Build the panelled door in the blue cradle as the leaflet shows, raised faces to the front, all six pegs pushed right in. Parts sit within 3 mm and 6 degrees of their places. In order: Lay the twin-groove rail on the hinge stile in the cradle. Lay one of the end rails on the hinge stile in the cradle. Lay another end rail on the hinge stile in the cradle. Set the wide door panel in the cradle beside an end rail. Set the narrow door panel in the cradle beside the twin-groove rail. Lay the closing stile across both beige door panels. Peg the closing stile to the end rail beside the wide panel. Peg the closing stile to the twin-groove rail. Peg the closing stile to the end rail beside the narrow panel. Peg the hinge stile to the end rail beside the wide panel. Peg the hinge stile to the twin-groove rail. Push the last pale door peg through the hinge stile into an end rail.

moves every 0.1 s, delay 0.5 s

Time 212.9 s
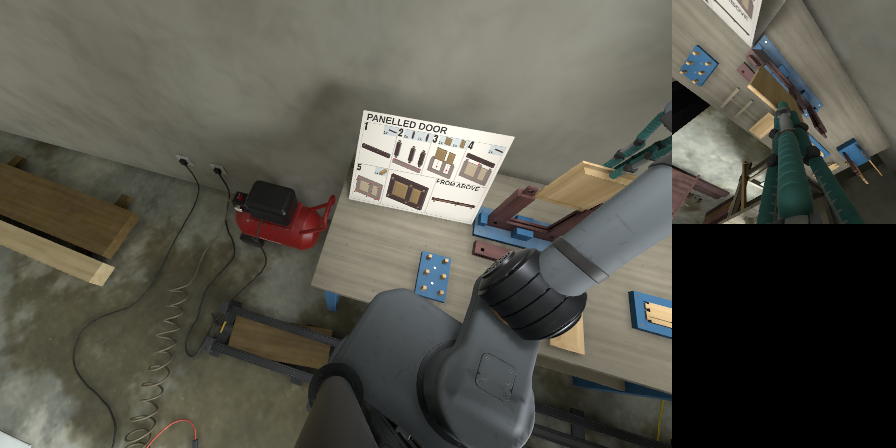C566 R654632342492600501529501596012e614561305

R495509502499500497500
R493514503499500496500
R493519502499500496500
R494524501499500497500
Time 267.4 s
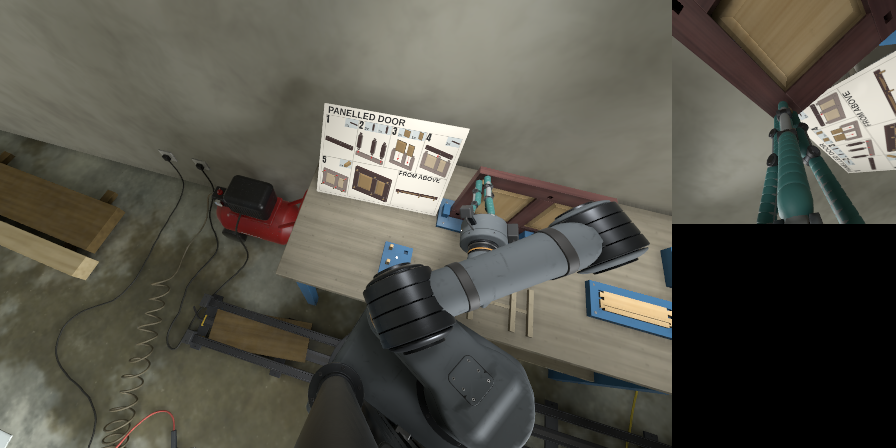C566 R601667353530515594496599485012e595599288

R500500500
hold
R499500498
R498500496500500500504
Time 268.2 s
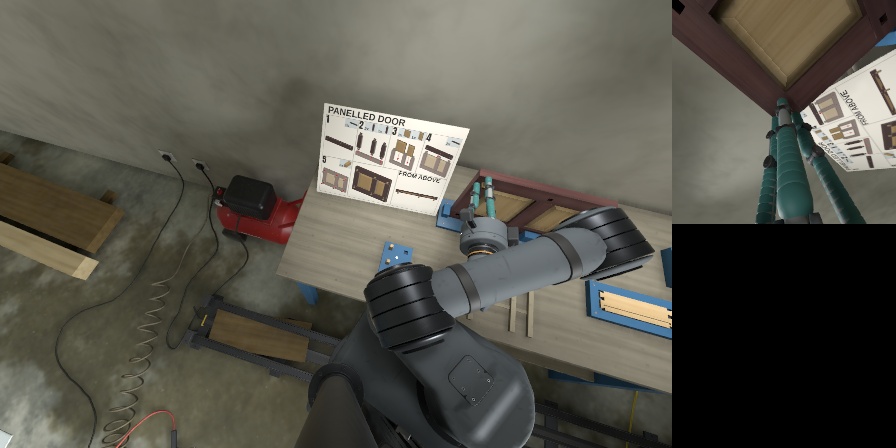C566 R601667351530515594496599485023e596600286

R477522489477490498500
R472528493470487498500
R469531495468487499500
R467531493468489500500e456458531
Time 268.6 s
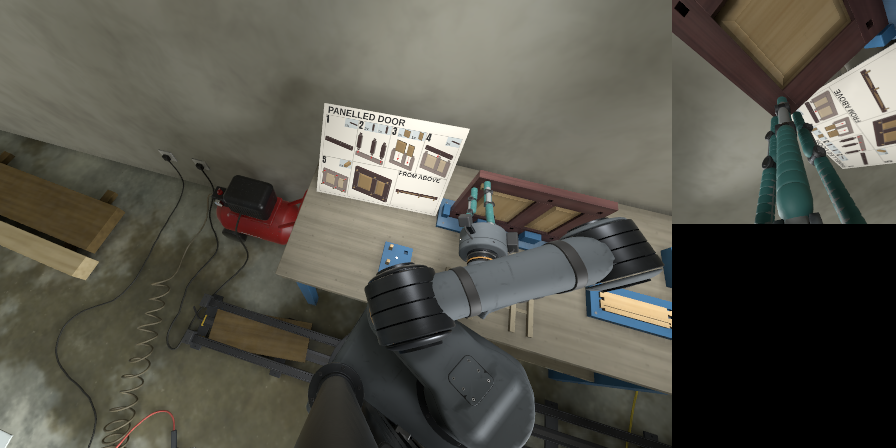C566 R598668345528521594496598479027e597598280

R462532491467493501500e439462535
R457533488465497502500e433472540
R453532487465503505500e435481544
R454530488465508506500
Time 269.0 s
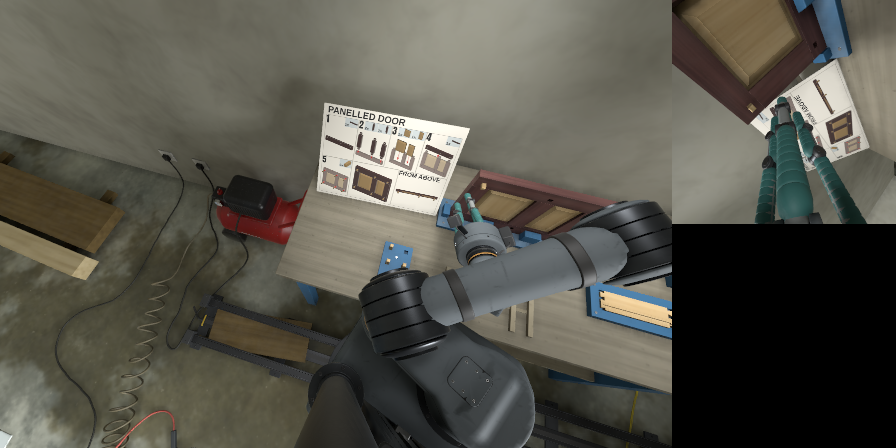C566 R587679342514555582505583444027e588581285

R457528487467513507500
R460523487470516507500
R466517489475515506500
R475513491479514505500
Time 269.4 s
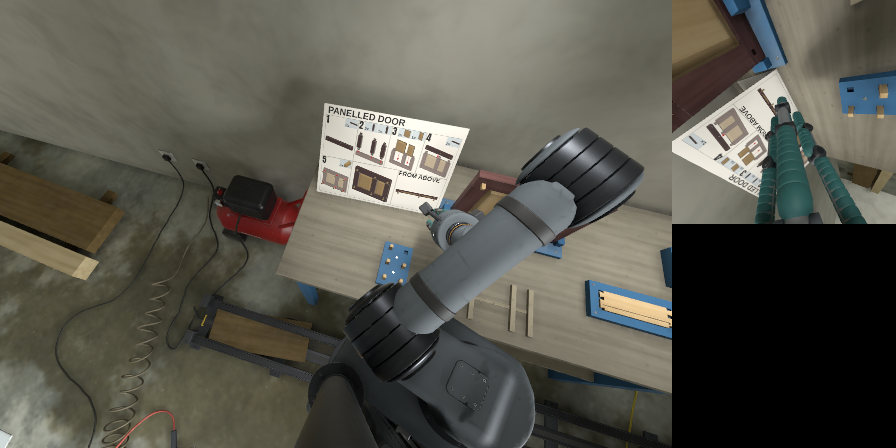C566 R570693337507588547505547412027e563570301

R483511493484511504500e498511534
R488508494489508504500e503510525
R493504496494504503500e502507510
hold
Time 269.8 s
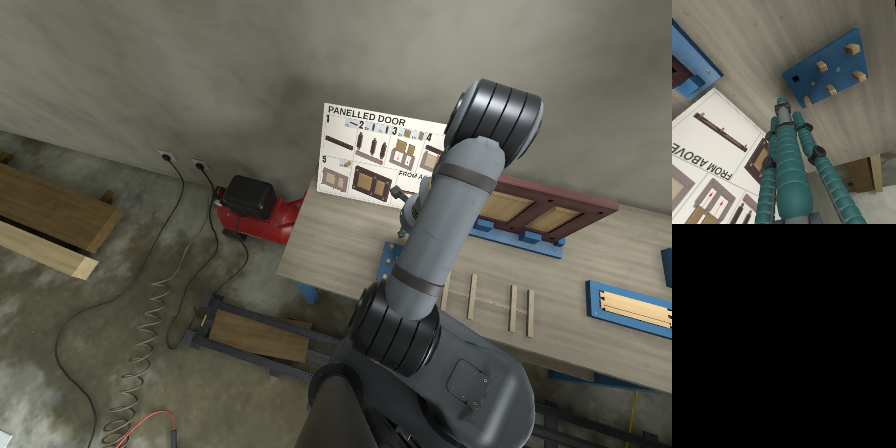C566 R552703332502600504483505402027e546572319

hold
hold
hold
hold
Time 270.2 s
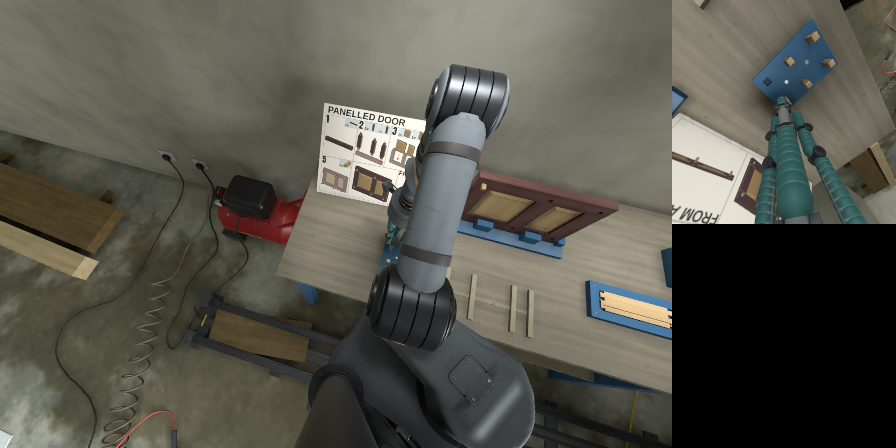C566 R546707329496599486471486405027e545576328

hold
R500504499
R501509500501501500500
R501514500
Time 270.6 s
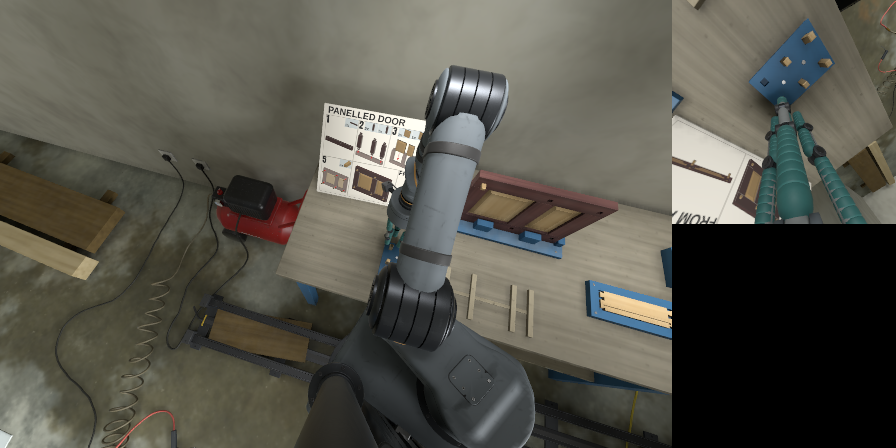C566 R546707329496599486471486405027e545576328

R500516500
R500514499
R500509500500500499473
hold
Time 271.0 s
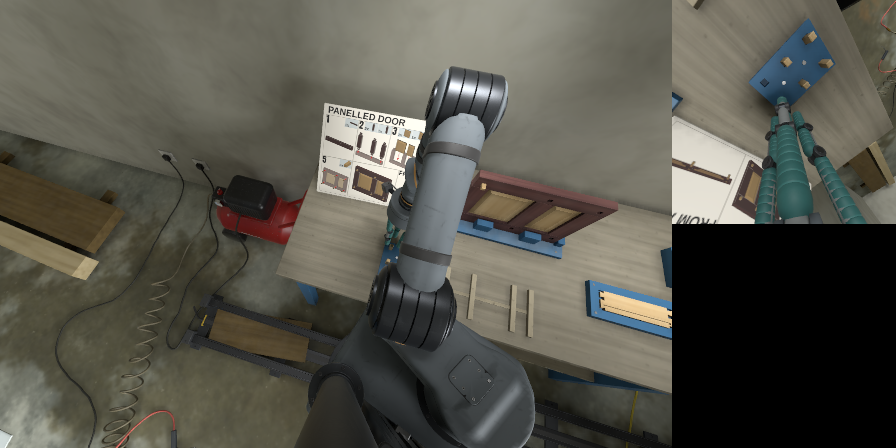C566 R546708329496599487471486405027e546578329

R500501500500500500500
R500500500
hold
hold
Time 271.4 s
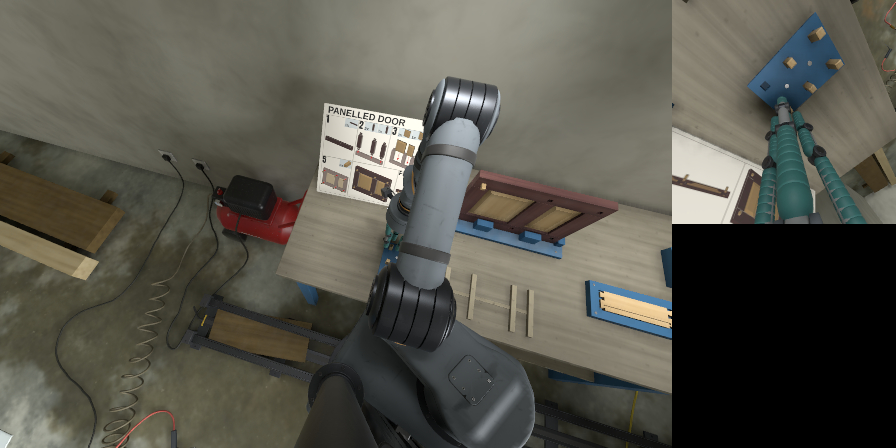C566 R546714329496599487470486405026e546583331

hold
hold
hold
hold
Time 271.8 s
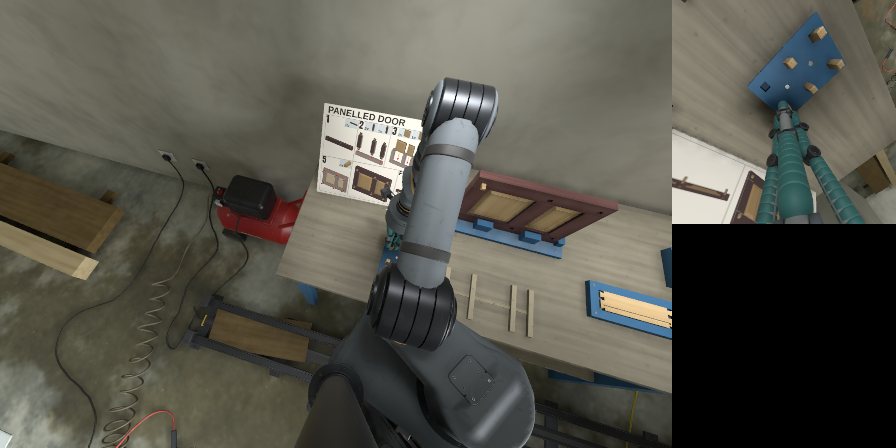C566 R546714329496599487470486405012e546583331

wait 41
R500498500
R500496500
R500492500
R501489500
R509485502503501499500
